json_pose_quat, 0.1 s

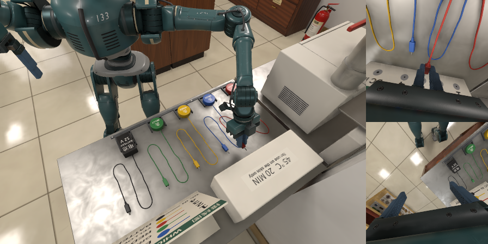R 403 -109 367, 0 0 -100, 0 100 0, 110. L 473 535 53, 26 14 -96, -45 89 0, 13. Base. Camera 785 301 680, -56 2 -83, 6 100 -1
{"right": {"position": [0.403, -0.109, 0.367], "rotation": [0.000, 0.001, 1.000, 0.000], "gripper": 0.110}, "left": {"position": [0.473, 0.535, 0.053], "rotation": [0.144, -0.230, 0.962, 0.036], "gripper": 0.013}, "base": [0.000, 0.000, 0.000]}

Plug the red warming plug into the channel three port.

{"right": {"position": [0.402, -0.109, 0.367]}, "left": {"position": [0.486, 0.542, 0.052], "rotation": [0.145, -0.230, 0.962, 0.036], "gripper": 0.000}}
